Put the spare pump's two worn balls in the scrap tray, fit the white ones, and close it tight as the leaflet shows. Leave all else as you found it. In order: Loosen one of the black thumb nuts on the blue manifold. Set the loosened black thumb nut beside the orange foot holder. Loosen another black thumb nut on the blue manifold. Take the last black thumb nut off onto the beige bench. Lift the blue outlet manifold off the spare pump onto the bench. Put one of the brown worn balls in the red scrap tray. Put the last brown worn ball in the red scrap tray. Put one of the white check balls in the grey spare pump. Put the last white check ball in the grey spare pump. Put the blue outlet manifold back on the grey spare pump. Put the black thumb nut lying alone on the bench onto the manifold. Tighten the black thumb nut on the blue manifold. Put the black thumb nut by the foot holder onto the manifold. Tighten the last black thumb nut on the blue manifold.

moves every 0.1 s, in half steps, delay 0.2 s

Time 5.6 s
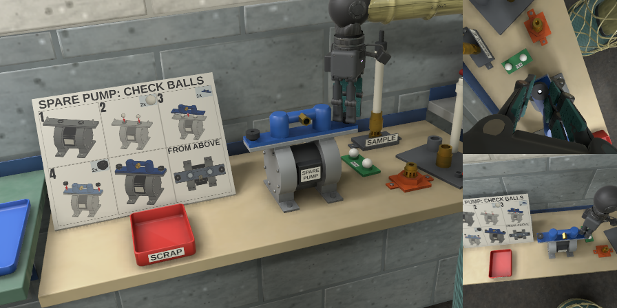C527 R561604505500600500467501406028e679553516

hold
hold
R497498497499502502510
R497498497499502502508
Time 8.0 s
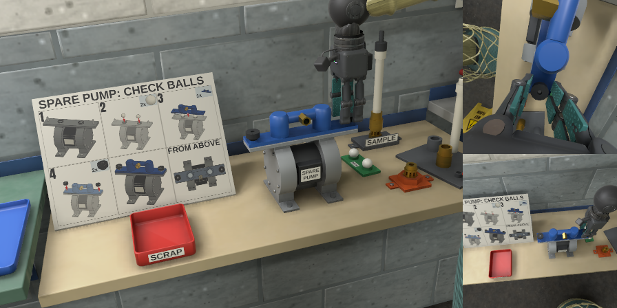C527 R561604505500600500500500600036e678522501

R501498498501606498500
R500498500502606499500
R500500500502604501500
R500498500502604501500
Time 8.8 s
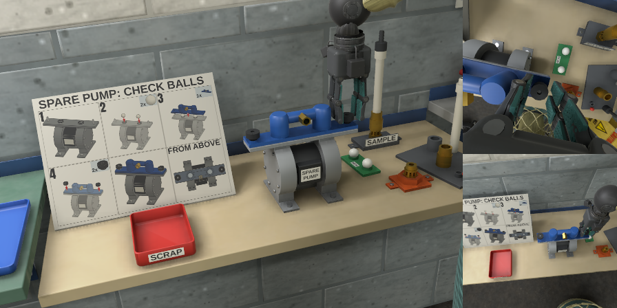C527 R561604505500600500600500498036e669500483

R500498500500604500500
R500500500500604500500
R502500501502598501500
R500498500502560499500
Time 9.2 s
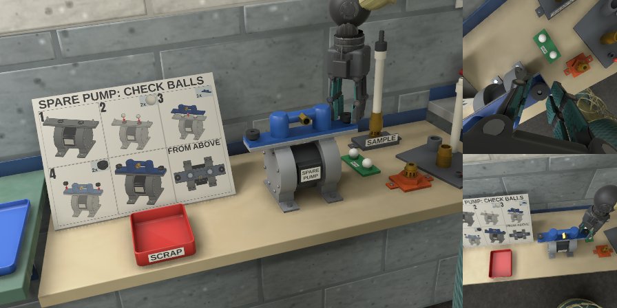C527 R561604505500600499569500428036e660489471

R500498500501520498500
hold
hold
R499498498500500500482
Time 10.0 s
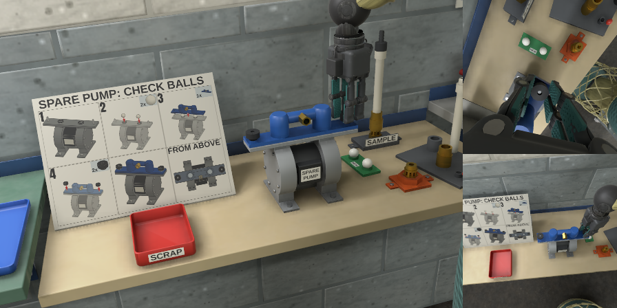C527 R561604505500600500547500412029e656486465

R500502500499456502500
R500502500499416502500
R500502500498398501500e546546562
R500500500498394499500
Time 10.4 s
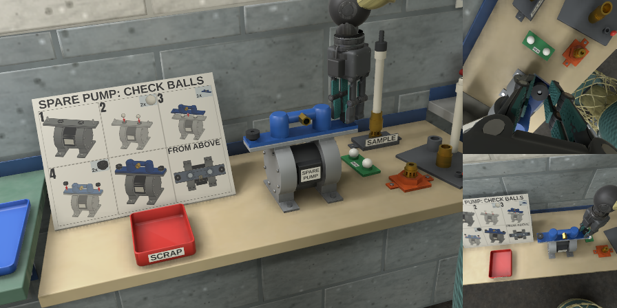C527 R561604505500600500572500431028e660490471

R500500500498394499500
R502500501498394501500
R502500501498394501500
R502500499498394499500
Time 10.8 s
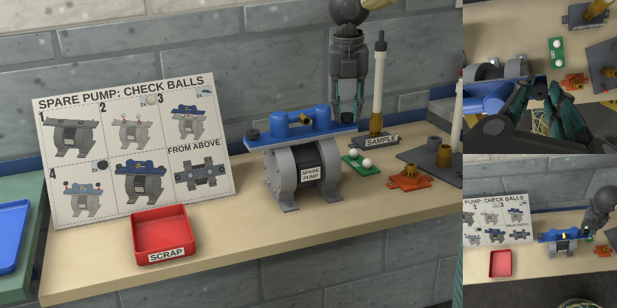C527 R561604505500600500600500503028e669501484

R502500499498396499500
R502500499498396501500
R502500499498394501500
R502500501498394499500
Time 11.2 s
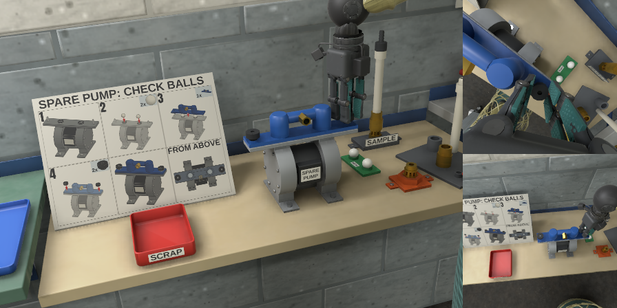C527 R561604505500600500568500573028e675513494

R502500501498394499500
R502500501498394499500
R504500501498394501500
R504500501498396501500
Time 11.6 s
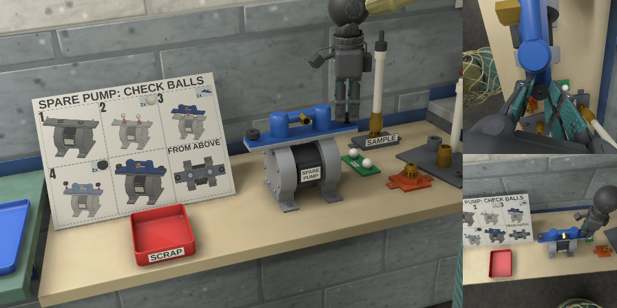C527 R561604505500600501495499600028e678524502

R502500501498396499500
R502500501500394500500
R501500502500394500500
R501500502500394500500
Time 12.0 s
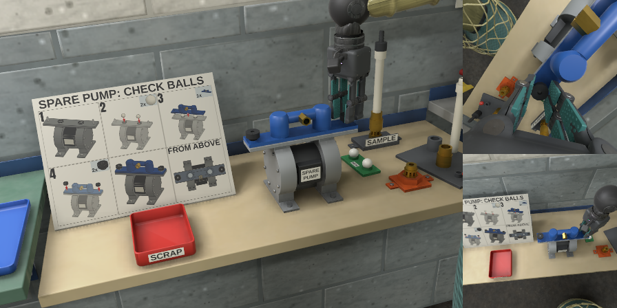C527 R561604505500600500426500567028e680534508

R501500502500394500500
R499500502500396500500
R499500502500396500500
R499500502500394500500
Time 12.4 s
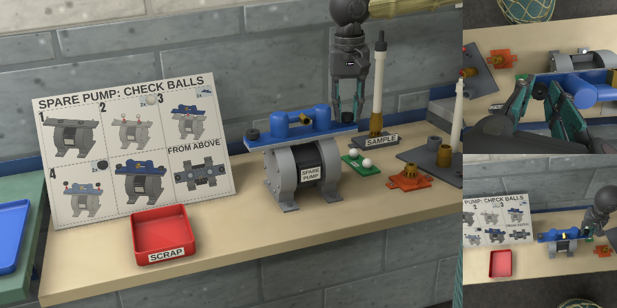C527 R561604505500600500400500494028e680543512

R499500502500394500500
R499500502500394500500
R499500502500394500500
R499500502498402499500e496538514
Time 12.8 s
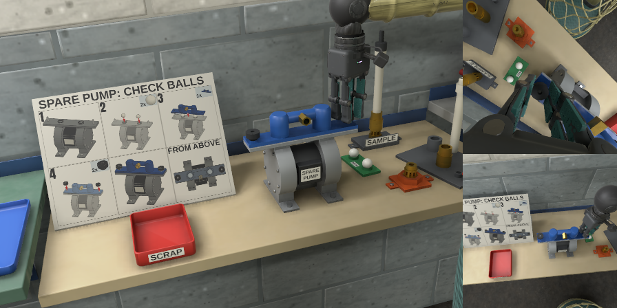C527 R561604505500600500434500425028e680550515

R498500501498438499500
hold
hold
hold
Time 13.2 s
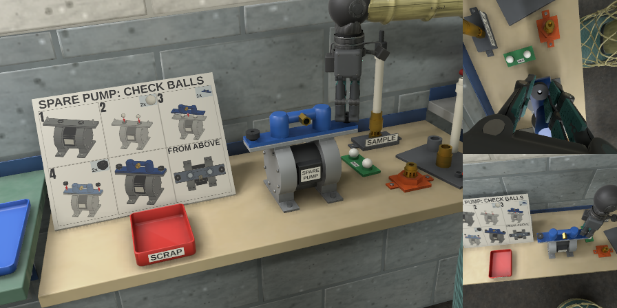C527 R561604505501600500476500403028e679555516

R498502499499500502510
R498502499499500502509
hold
R500498500500500500500
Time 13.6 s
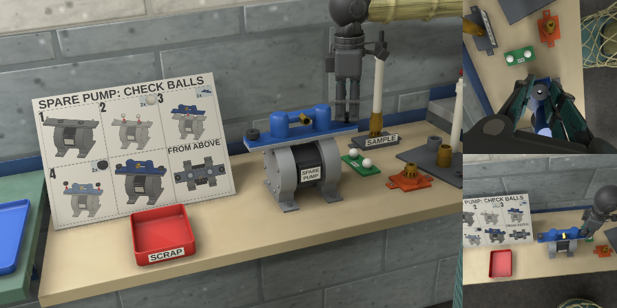C527 R561604505500600500476500403038e680555516

R500498500500524500500
R500500500500566500500
R498500499500594500500
R499498498501604498500
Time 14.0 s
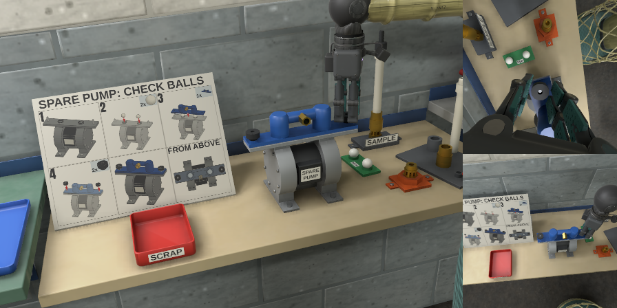C527 R561604505500600500454500411037e680553516

R499498498501606498500e499466487
R500498500502604501500
R500500500502604501500
R501498498500604500500
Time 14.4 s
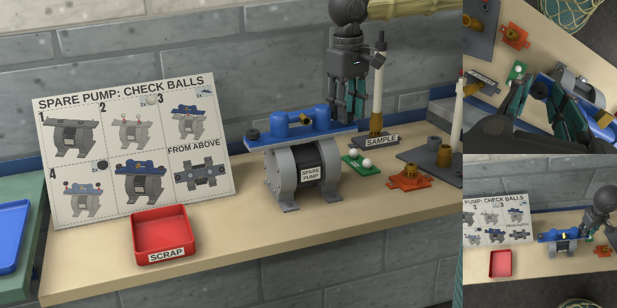C527 R561604505500600500405500469037e680545513

R498498499500604500500
R500500500500606500500
R500500500500606500500
R500498500500604500500e497462481
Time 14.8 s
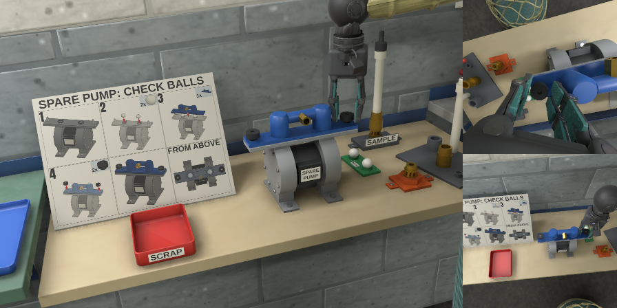C527 R561604505500600500411500547037e680536509

R500498500500604500500
R500500500502604501500
R500500500502604499500
R501498498500604500500
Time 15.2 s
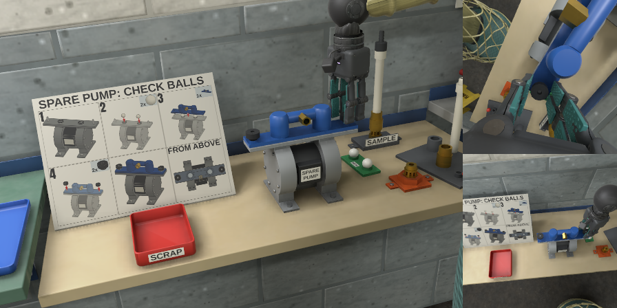C527 R561604505500600500471500596037e678527504

R500498500500604500500
R500500500500604500500
R500500500502606501500
R500498500502606499500
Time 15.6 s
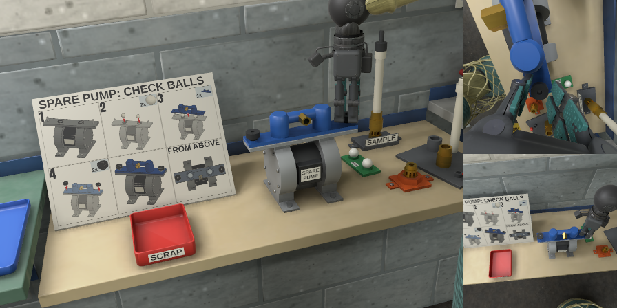C527 R561604505500600500547500588037e676516497

R501498498501604498500
R500498500500604500500
R500500500502604501500
R500498500502604501500
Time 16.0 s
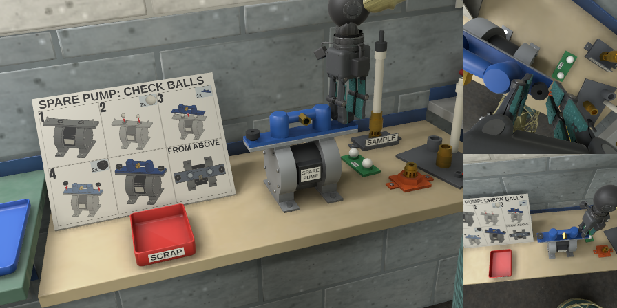C527 R561604505500600499596500527037e671505488

R500498500502604501500
R500498500500604500500
R500500500500604500500
R500500500501604498500
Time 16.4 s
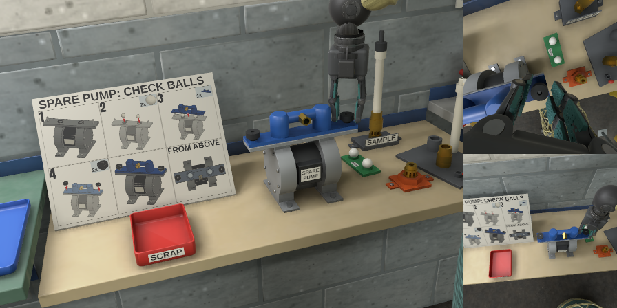C527 R561604505500600500587500451037e664494476

R500498500501580498500
R500498500502538501500
R502500501500510500500
hold
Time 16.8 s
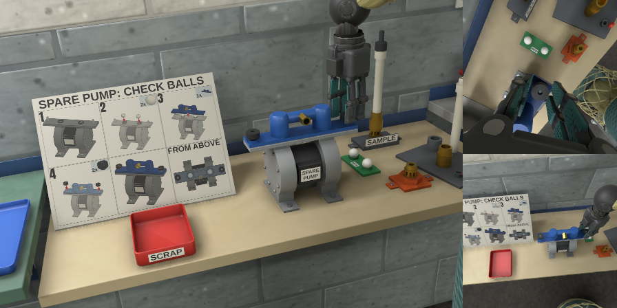C527 R561604505500600500547500412037e657487466

hold
R498500499502500501482
hold
hold
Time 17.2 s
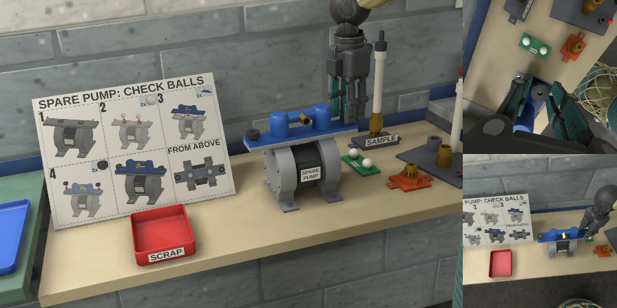C527 R561604505500600500547500412035e657487466

hold
R499498502500476500500
R499498502500432500500
R502498501498404499500
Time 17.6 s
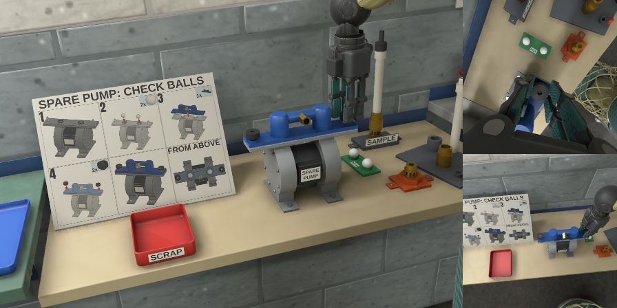C527 R561604505500600500553500415029e658487467

R502498501498396499500
R502498501498394499500
R502498501498394499500
R502498501498396499500
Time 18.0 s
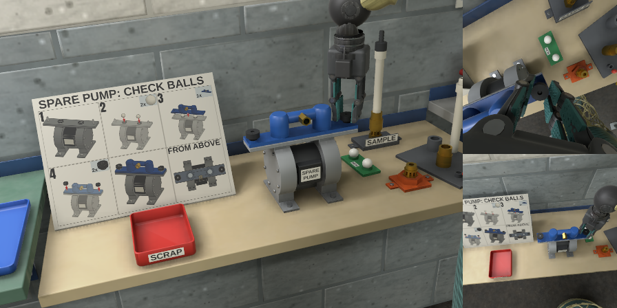C527 R561604505500600501597500474029e667497480

R502498501498396499500
R502498501498394499500
R502498501498394499500
R502498501498396499500
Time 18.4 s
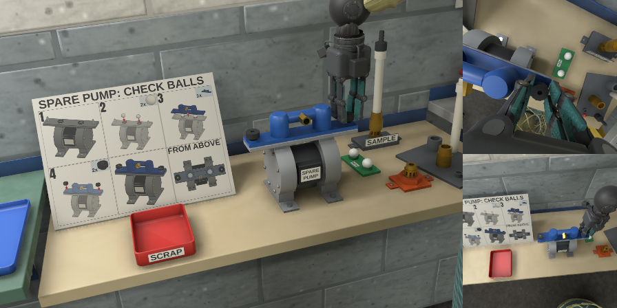C527 R561604505500600501586500551029e674510492

R502498501498396499500
R502498501498394499500
R502498501498394499500
R502498501498396499500
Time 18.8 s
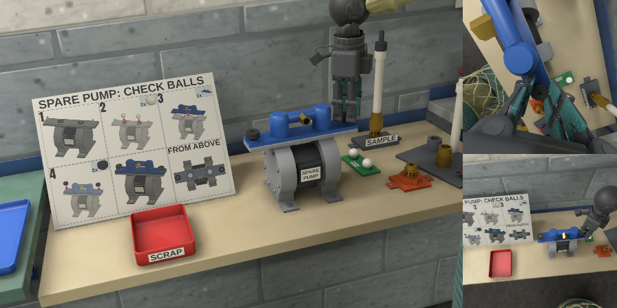C527 R561604505500600501524499597029e677521500

R502498501498396499500
R502498501498396499500
R502498501498394499500
R502498501498394499500
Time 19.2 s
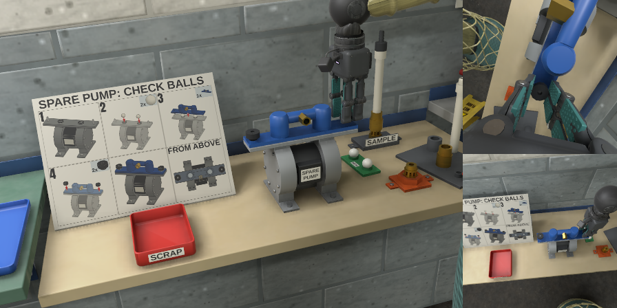C527 R561604505499600501449499586029e680531506

R501498502499396498500
R501498502499396498500
R501498502498394499500
R501498502500394500500
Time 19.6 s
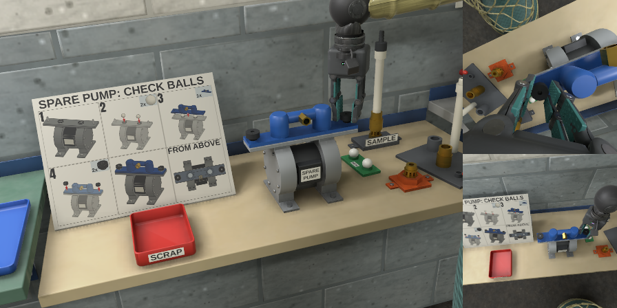C527 R561604505500600500403500524029e680540511

R499498502500396500500
R499498502500396500500
R499498502500394500500
R500498500500394500500
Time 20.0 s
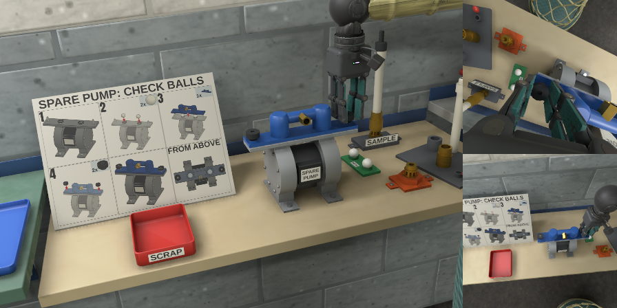C527 R561604505500600500415500447028e680548514

R500498500500394500500e496538514
R500498500500420500500
R500498500500462500500
R498498499500490500500
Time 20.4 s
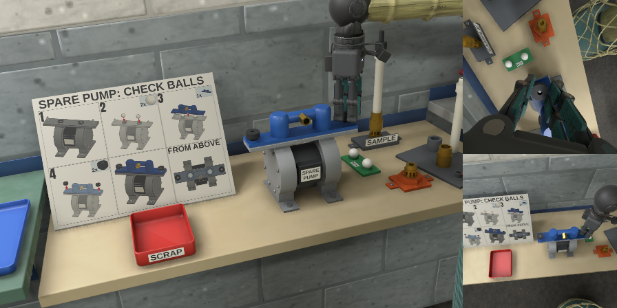C527 R561604505500600500471500404028e680556516

hold
hold
R500498500500500500510
R500498500500500500508
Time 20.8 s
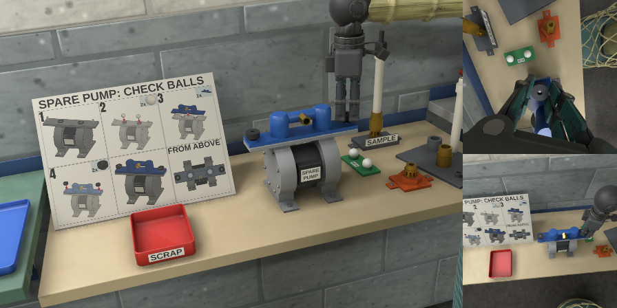C527 R561604505500600500476500403028e679556517

hold
hold
R498500499500524500500
R498500499500566500500
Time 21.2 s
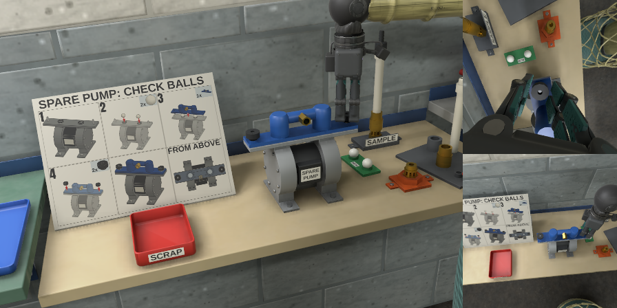C527 R561604505500600500476500403037e679556517

R499500498500596500500
R499498498500604500500
R500498500500604500500e501468488
R500498500502604501500
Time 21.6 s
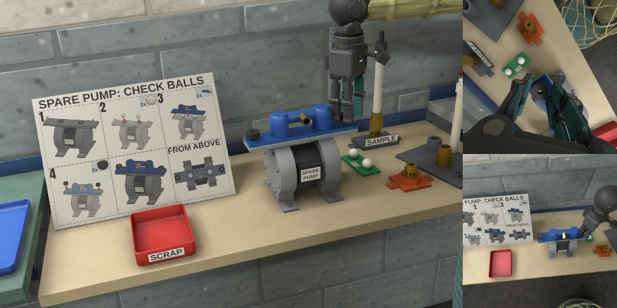C527 R561604505500600500424500435037e680549514

R500500500500604500500
R499498498500606500500
R498500499500606500500
R500500500500604500500e498464483
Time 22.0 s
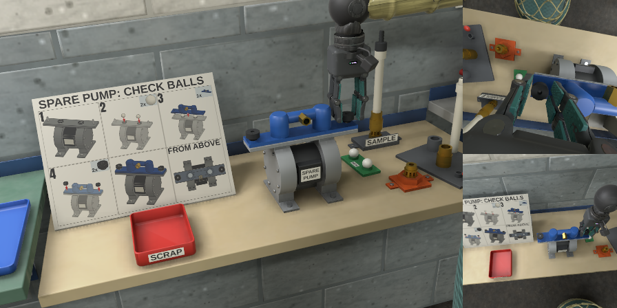C527 R561604505500600500400500509037e680541511

R500498500500604500500
R500498500500604500500
R500500500501604498500
R500500500501604498500
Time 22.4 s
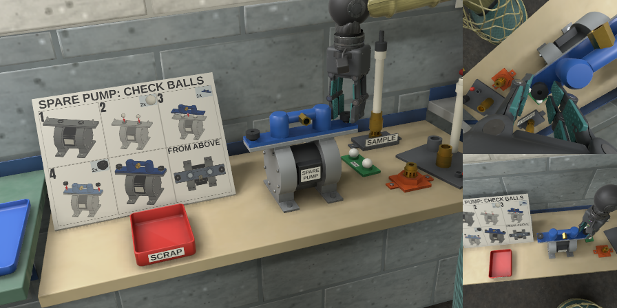C527 R561604505500600500436500577037e679533507

R500498500502604501500
R500498500502606501500
R501498498500606500500e491456473
R500500500500604500500
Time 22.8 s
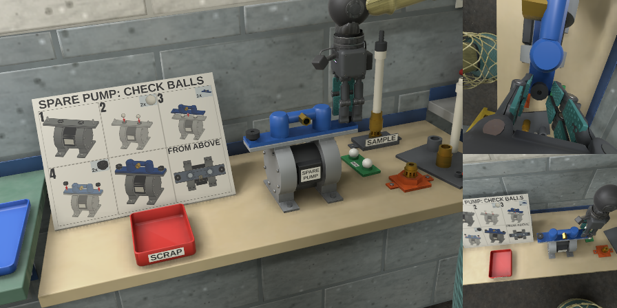C527 R561604505500600500510500599037e678522501

R500500500502604501500
R500498500502604499500
R501498498501604498500
R500498500500604500500
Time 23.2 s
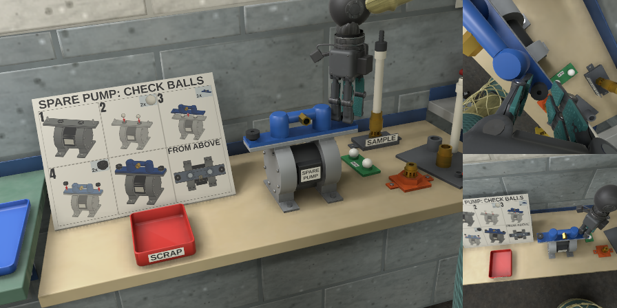C527 R561604505500600500578500563037e674512493

R500498500502604501500
R500498500502604501500
R500500500500604500500
R500500500500604500500
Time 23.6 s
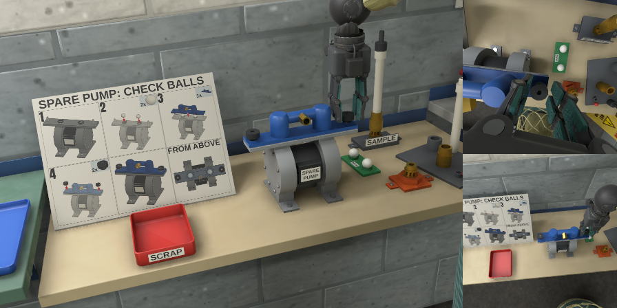C527 R561603505500600500599500489037e669500483

R500498500501604498500
R500498500502604499500
R500498500502580499500
R500500500500540500500
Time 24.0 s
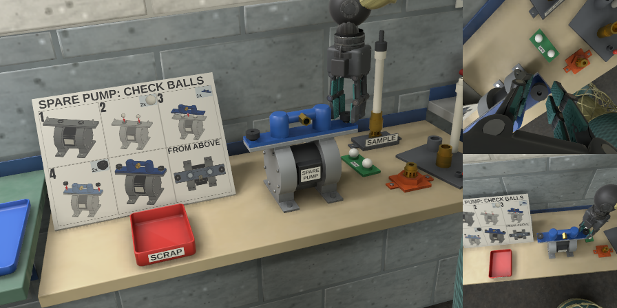C527 R561604505500600500562500421037e660489471

hold
hold
hold
hold
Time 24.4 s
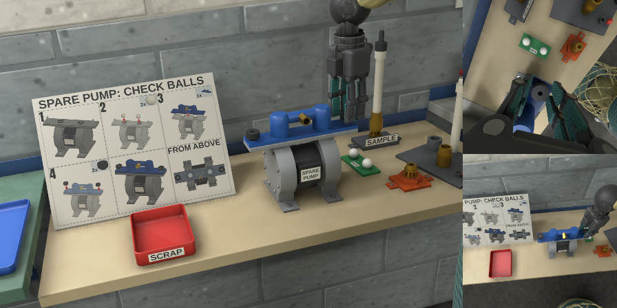C527 R561604505500600500547500412037e658487468

R500500500500500500482
hold
hold
hold
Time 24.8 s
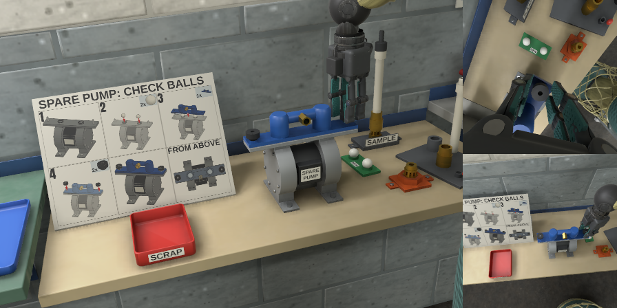C527 R561604505500600500547500412030e658487468

R500498500500492500500
R500498500500456500500
R500498500500416500500
R500498500499398502500
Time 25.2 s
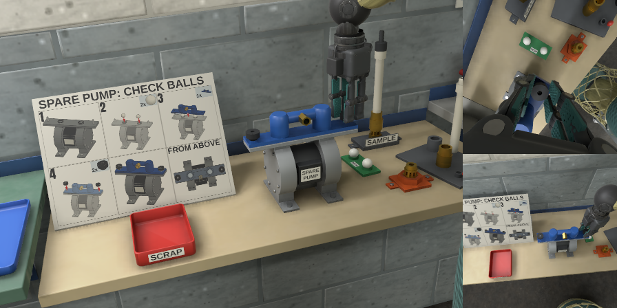C527 R561604505500600500559500419029e660489470

R502498501498396501500
R502498501498396499500
R502498499498396499500
R502498499498396499500e531552549
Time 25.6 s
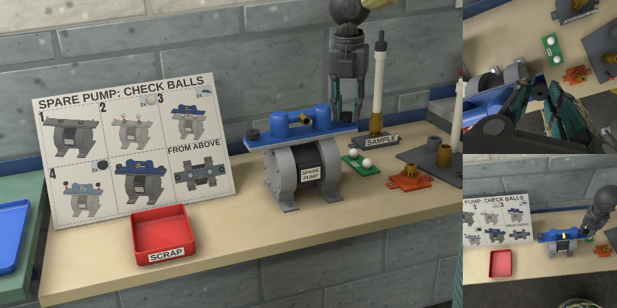C527 R561604505500600501599500484028e669500483

R502498499498394499500
R502498499498394499500
R502498499498396499500
R502498499498396499500
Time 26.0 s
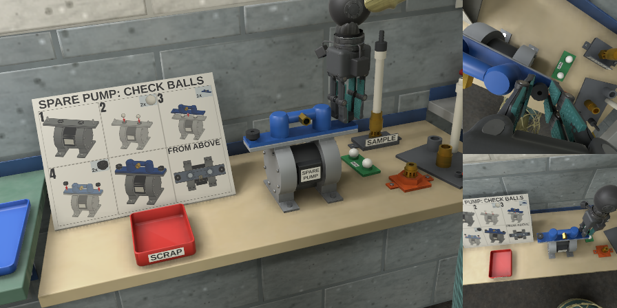C527 R561604505500600501581500559028e675511493

R504498499498396499500
R504498499498396499500
R504498499499396498500
R504498501499396498500
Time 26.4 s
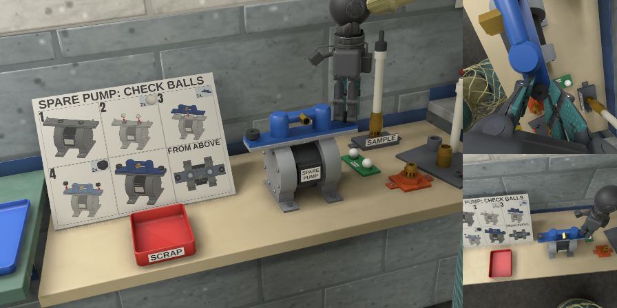C527 R561604505499600501515499599028e678523501

R504498501499394498500
R504498501498394499500
R504498501498396499500
R502498501499396498500
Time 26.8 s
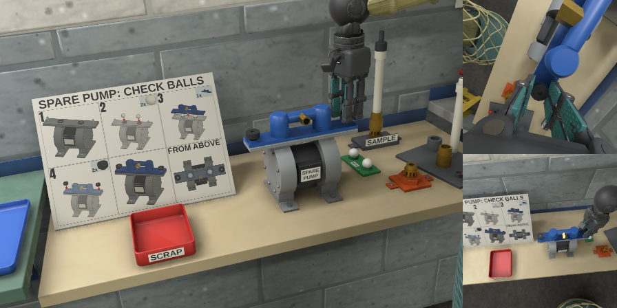C527 R561604505499600500440499580028e680533507

R502498501499396498500
R502498501500396500500
R502498501500396500500
R502498501500396500500
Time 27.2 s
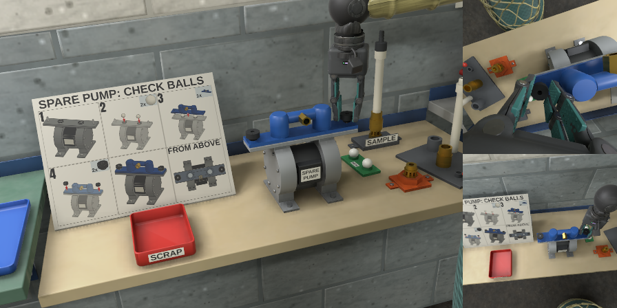C527 R561603505500600500401500514028e680542511

R500498500500394500500e498542516
R500498500500394500500
R500498500498396499500
R500498500498396499500
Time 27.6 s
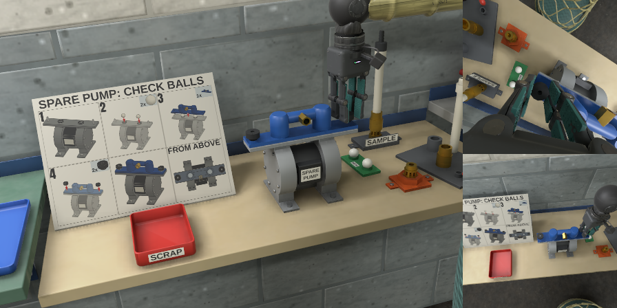C527 R561603505500600500421500439028e680550515

R500498500500402500500
R500498500500438500500
hold
hold
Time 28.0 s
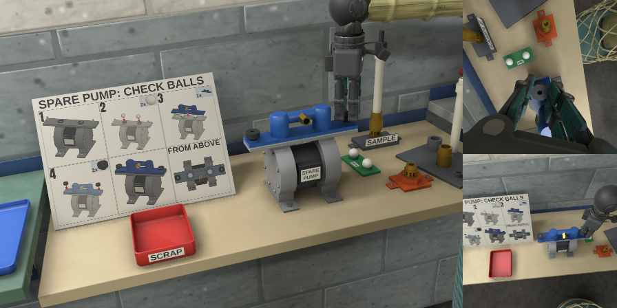C527 R561603505500600500475500403028e679556517

hold
R500498500500500500510
R500498500500500500508
hold
